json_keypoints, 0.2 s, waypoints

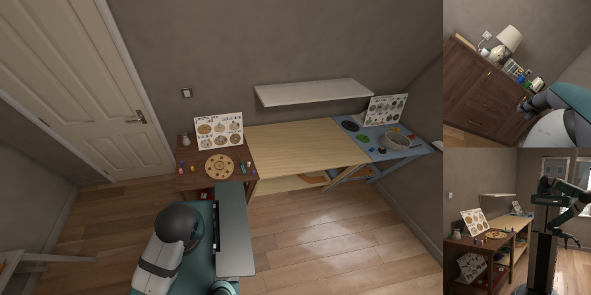R 137 272 886, 13 46 -88, 33 82 48, 96, tips 15 -12 123, 21 106 124, 4 106 125. Base. Head -92 51. Camera -63 98 1836, -3 -63 -78, -100 4 0
{"arm": {"points": [121.5, 217.1, 991.7, 118.0, 225.1, 858.7, 155.9, 319.8, 913.9], "thumb": [15.0, -12.0, 123.1], "index": [21.2, 105.6, 124.3], "middle": [4.0, 106.3, 125.3]}, "base": [0.0, 0.0, 0.000], "head": [-1.611, 0.895]}

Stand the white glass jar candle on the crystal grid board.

{"arm": {"points": [122.3, 216.3, 991.6, 118.7, 224.2, 858.6, 156.6, 319.0, 913.9]}, "base": [6.2, -0.3, -0.097]}
